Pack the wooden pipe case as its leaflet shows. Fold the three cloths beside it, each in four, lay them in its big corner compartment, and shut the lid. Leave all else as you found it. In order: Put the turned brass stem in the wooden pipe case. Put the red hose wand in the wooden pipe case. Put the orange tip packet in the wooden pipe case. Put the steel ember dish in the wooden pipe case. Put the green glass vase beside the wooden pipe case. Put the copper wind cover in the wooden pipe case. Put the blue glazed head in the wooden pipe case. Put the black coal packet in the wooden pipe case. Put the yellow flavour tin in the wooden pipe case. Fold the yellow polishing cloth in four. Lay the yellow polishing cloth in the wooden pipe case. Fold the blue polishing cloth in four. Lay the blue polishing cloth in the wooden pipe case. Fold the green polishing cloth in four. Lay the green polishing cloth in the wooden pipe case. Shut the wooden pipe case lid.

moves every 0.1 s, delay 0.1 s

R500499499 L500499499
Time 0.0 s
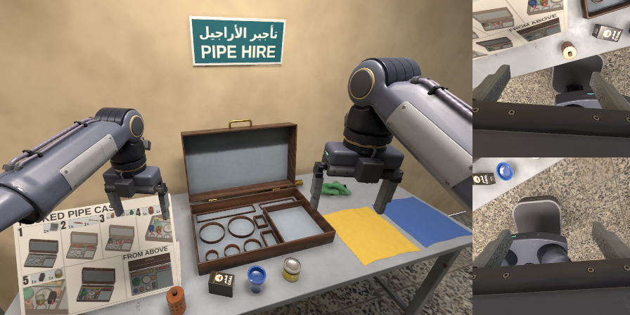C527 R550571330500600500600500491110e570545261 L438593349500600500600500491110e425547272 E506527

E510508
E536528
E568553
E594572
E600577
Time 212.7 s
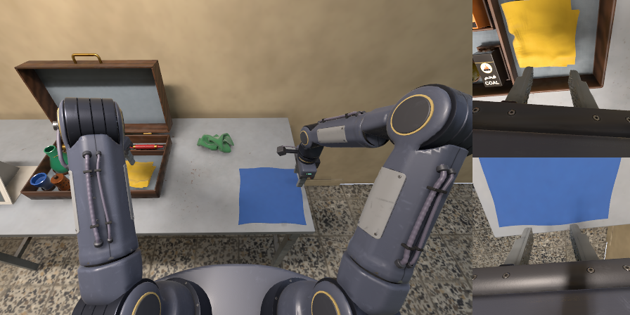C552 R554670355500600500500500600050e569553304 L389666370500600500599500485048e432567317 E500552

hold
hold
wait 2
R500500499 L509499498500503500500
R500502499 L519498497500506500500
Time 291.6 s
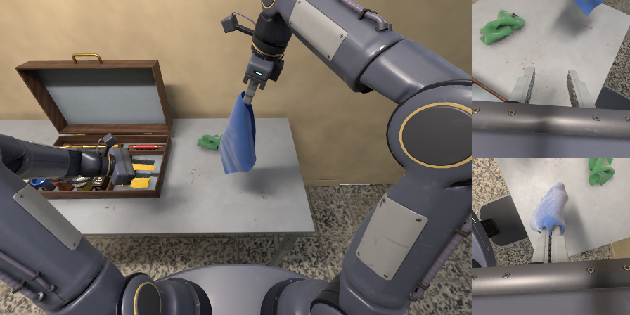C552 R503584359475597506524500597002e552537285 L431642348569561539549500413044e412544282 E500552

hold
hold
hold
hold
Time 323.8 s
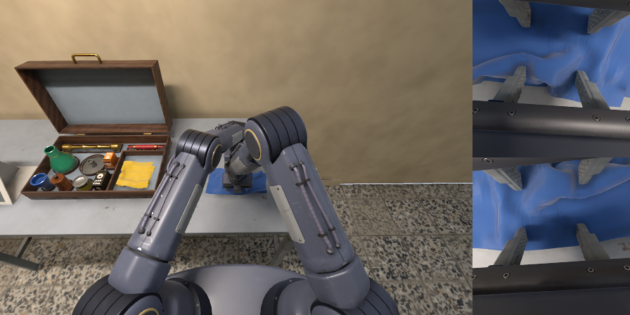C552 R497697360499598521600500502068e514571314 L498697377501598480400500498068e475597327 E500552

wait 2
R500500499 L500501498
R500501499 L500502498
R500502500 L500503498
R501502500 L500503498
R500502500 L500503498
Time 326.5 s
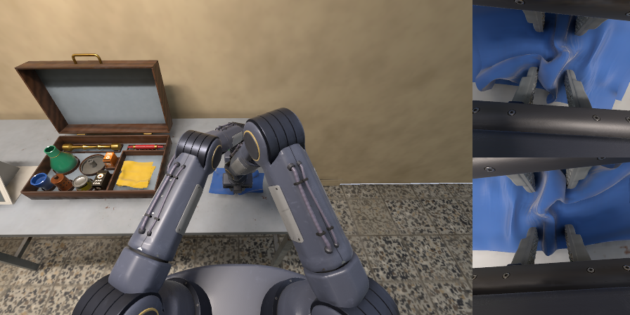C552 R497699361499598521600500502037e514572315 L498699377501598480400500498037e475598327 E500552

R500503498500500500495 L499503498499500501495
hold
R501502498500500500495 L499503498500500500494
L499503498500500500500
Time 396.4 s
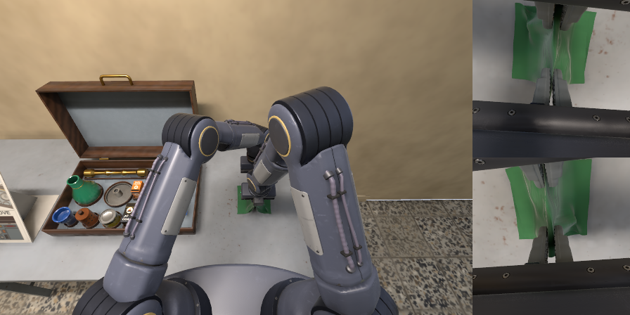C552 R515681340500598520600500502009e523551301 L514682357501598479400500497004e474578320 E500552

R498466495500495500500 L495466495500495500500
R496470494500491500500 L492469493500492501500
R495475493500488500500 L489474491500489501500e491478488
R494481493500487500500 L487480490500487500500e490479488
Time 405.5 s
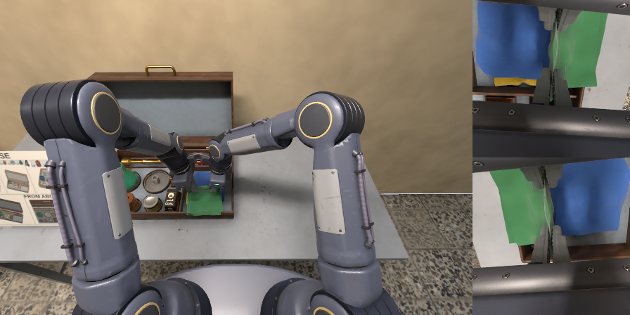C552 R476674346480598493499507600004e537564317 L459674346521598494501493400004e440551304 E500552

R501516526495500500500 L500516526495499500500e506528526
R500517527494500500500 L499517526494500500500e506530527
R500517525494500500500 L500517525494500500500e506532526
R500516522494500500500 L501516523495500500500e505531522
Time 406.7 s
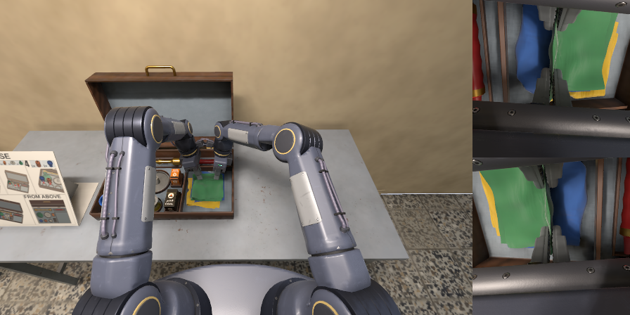C552 R475689368480595476499524597004e533594330 L459689368521595477501476403004e445578325 E500552

R501499499
R501499499500500500520 L500499499500500500520
hold
hold
hold
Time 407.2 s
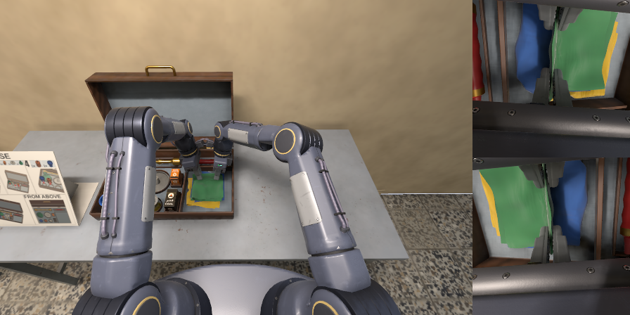C552 R475689368480595476499524597011e533594330 L459689368521595476501476403011e445578325 E500552

hold
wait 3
R502492503 L500494502
R503484506 L498487505
R507473509501501501500 L496478508
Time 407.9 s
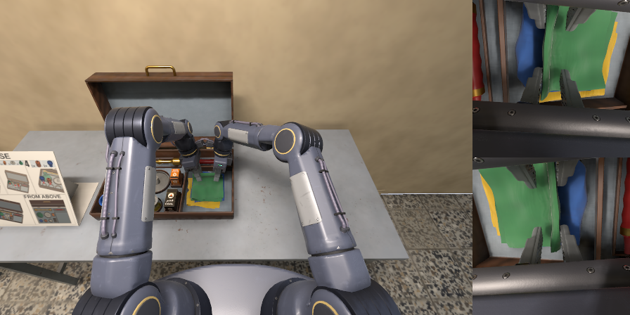C552 R476688368480595476499524597024e533594330 L459688368521595476501476403024e445578325 E500552

R512468508502502501504 L495472509501500501503
R524467502504504502500 L491465509504500502500
R535471493506507503507 L488463505507500503506
R541475487508508503500 L485462502509500504500
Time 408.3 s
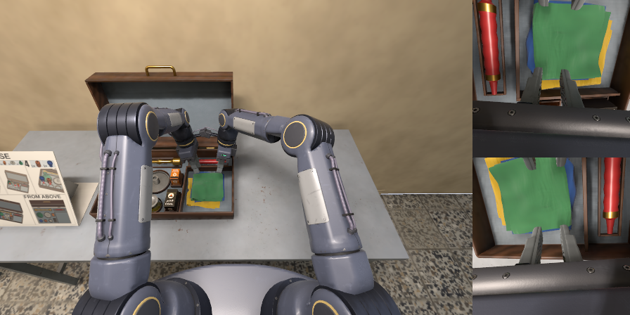C552 R481676371477595479501521598024e539585328 L456677372520596479501478402026e444573322 E500552

R543475485509509503507 L483462500511500506500
R542477485508509504500 L482463500511500506500e502469475
R542479483507508505505 L482463500511501506505
R542484480506507506500 L482462502510501505500
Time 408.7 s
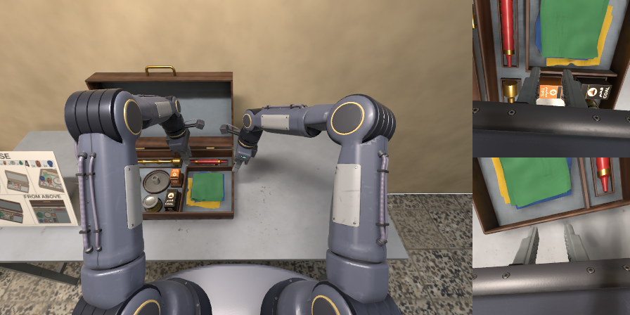C552 R500665366470595496514509599039e561564317 L448660373512599495502494400035e443556310 E500552

R542487476505506506507 L481461503510500505500
R542490474505506507500 L481462504510499504500
R541491475504505507504 L482463504509500504503
R537492477504505507500 L483466504508500504500
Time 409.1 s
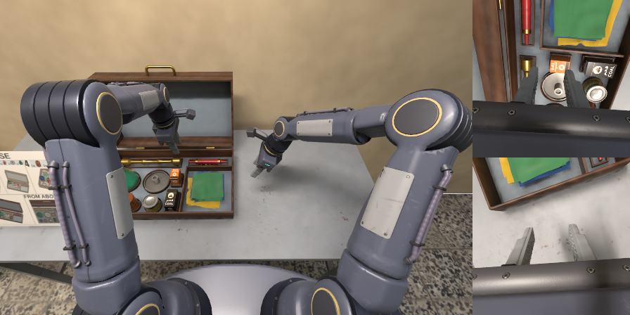C552 R517660357461592506522503597051e579556303 L441645375505599509502509400038e440547300 E500552

R533492479503504506503 L484470504507500503500
R527493483503503505500 L487476503505499502500
R522494486502503504500 L489479503505500502500
R516496489501502503500 L492485502504500502500
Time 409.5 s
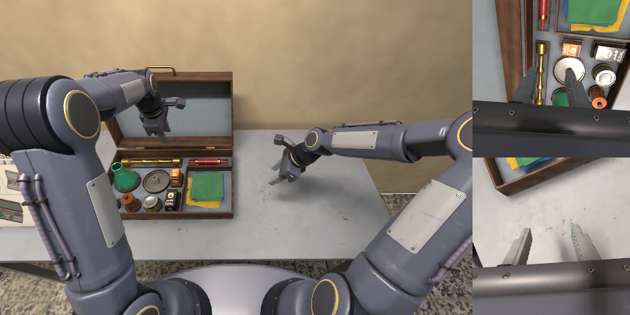C552 R530657349454588513528500596054e590553291 L434633377501598518502518402038e438543294 E500552

R511497492501501502500 L494489500503500501503
R506499495501501501500
R502499498 L499498499
hold
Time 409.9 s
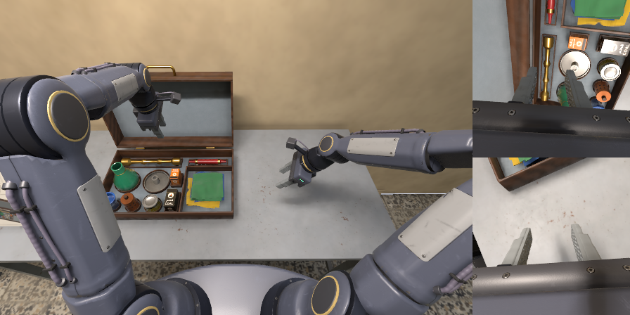C552 R534656347452587515530500596054e592553288 L432629377500598521502521402038e437542292 E500552

hold
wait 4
R499499499
hold
hold
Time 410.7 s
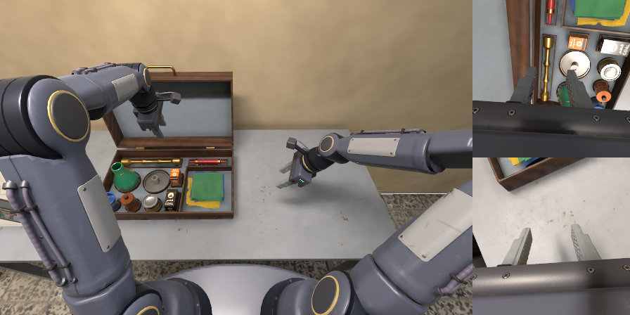C552 R534656347452587515530500595054e592553288 L432630377500598521502521402041e437542292 E500552

hold
L499493503502500500500
L499487507505500500500
L498479512509500500500
L498474516512500500500
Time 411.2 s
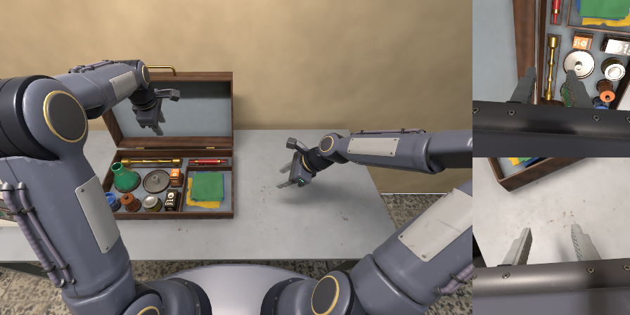C552 R534656347452587515530500595054e592553288 L432626379500597525502525403041e437542291 E500552

L497468520515500501500e501494489
L497465522516500501500
L498466524516500500500
L497467527517500500500
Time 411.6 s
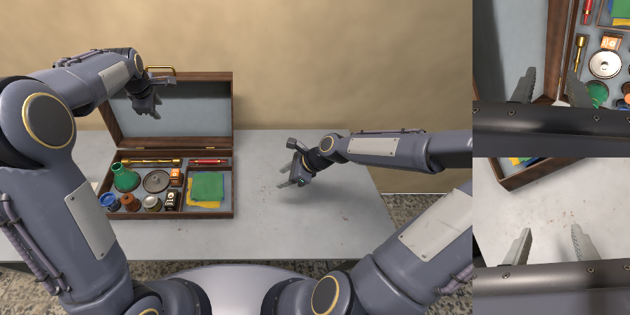C552 R534656347452587515530500595054e592553288 L431612389499588547501547412041e436539286 E500552

L497470531517500500500
L497475533517500500500
L497480539517500500500
L497482541516500500500
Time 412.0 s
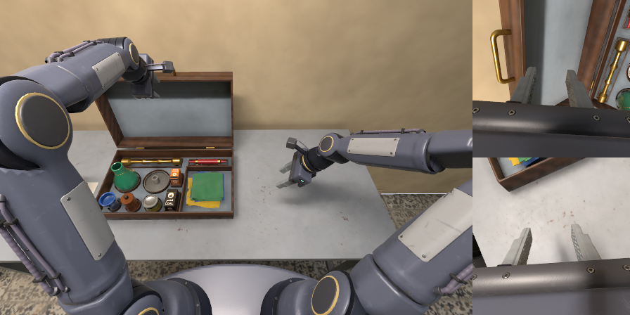C552 R534656347452587515530500595054e592553288 L430602401499577564501564423041e436539287 E500552

L498485540515500500500
L498486535514500500500
L498489527511500500500
L499490523510500500500
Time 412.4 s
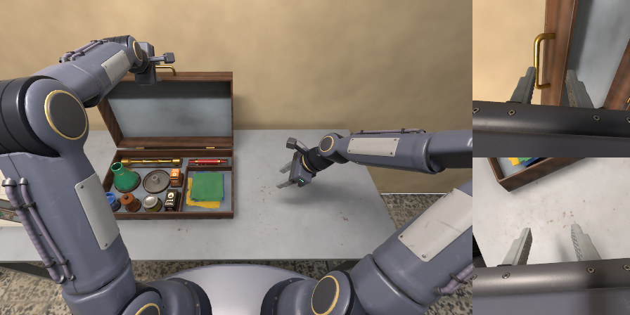C552 R534656347452587515530500595054e592553288 L429596419499561579501579439041e435544295 E500552

L499493517507500500500
L499495512505500500500
L499497505503500500500
hold
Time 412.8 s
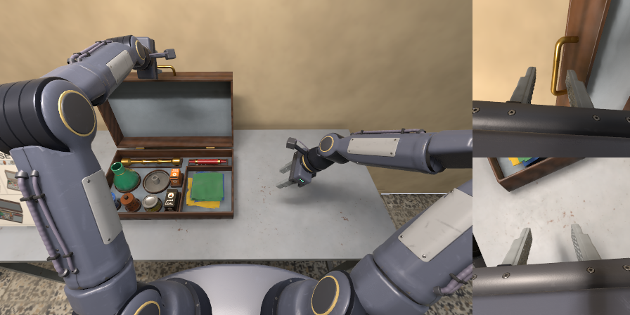C552 R534656347452587515530500595054e592553288 L428594424498555583501583445041e435546298 E500552

hold
hold
L499500499500500500496
L499501501501500500500
L498503502501500500491
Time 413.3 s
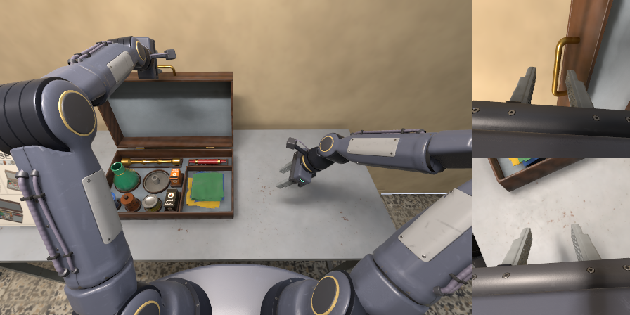C552 R534656347452587515530500595054e592553288 L428594424498555584501584445041e435546298 E500552

L498504502501500500500
L498504502502500500500
L498503502502500500493
L498504502
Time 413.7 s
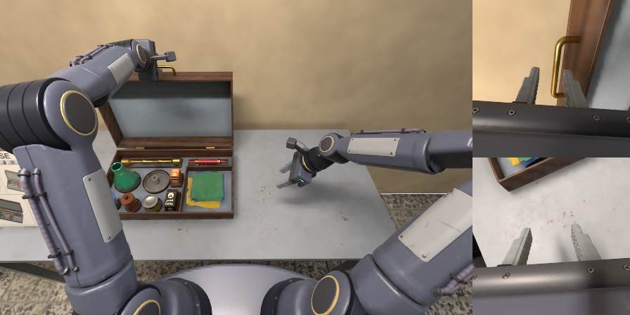C552 R534656347452587515530500595054e592553288 L428596426498553585501585447032e434547299 E500552

L498503502501500500500
L498504502
L498504502502500500500
L498503503
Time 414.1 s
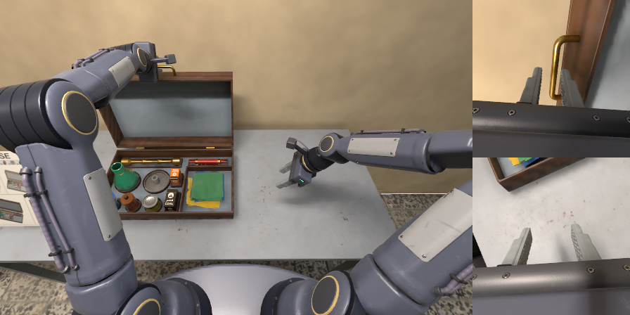C552 R534656347452587515530500595054e592553288 L427598427498552585501585448025e433549301 E500552

L499503503
L500503503
L500503503
L499502503501500499500
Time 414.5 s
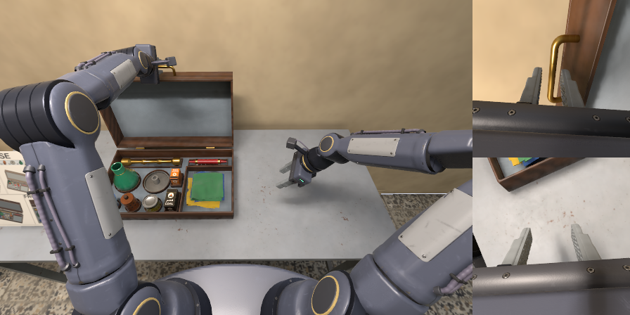C552 R534656347452587515530500595054e592553288 L427600429498551586501586449025e433550303 E500552

L499502503
L499503504
L500502504
L500502504
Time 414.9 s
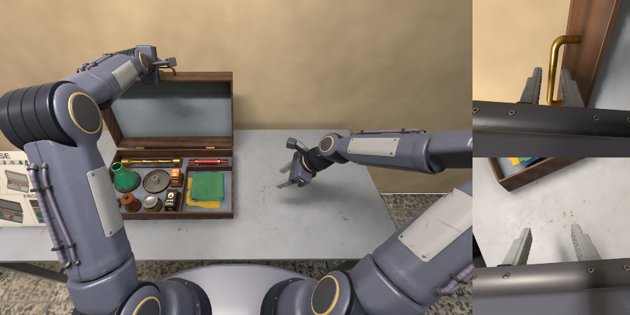C552 R534656347452587515530500595054e592553288 L426601431499550587501587450025e432552304 E500552

L500501504
L500502504
L500502504
L500501503
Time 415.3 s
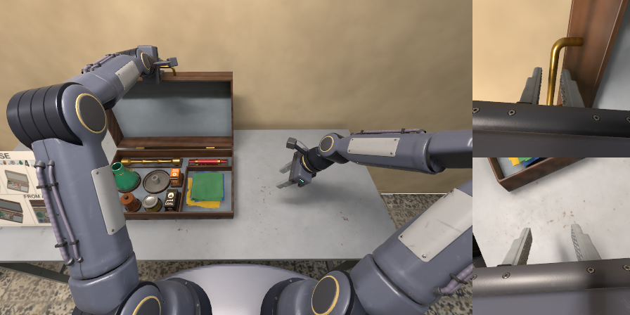C552 R534656347452587515530500595054e592553288 L426602433499550587501587450025e432553306 E500552

L500501501
hold
hold
hold
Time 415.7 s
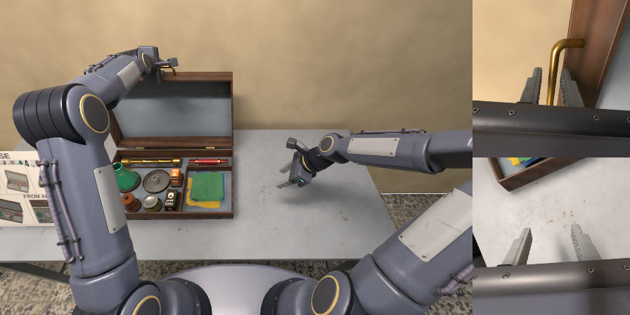C552 R534656347452587515530500595054e592553288 L426603434499550587501587450025e432554307 E500552

L500499500500501501497
L500500501500501501492
L500500501500500500500
L500500500500500500492
L500499499500500500493
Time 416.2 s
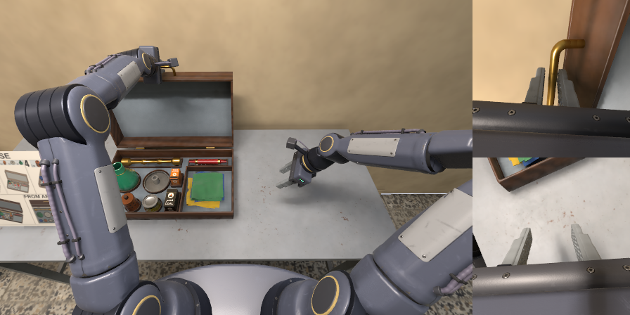C552 R534656347452587515530500595054e592553288 L426603435499550586500586450013e432555308 E500552

L499498499501500500495
L499497499501500500496
hold
hold
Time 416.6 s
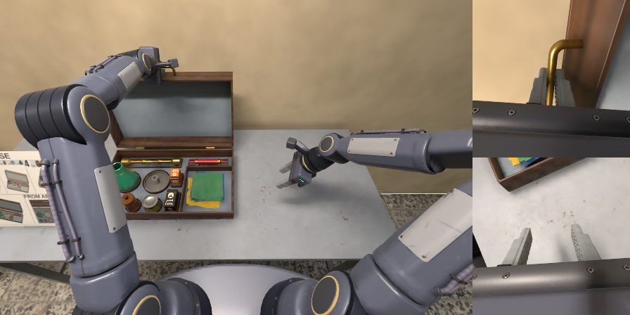C552 R534656347452587515530500595054e592553288 L426604435499550586500586450010e432555308 E500552

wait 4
L499496495500499500500
L499495490499499499500
L500493483498499499500
L500492479497499499500
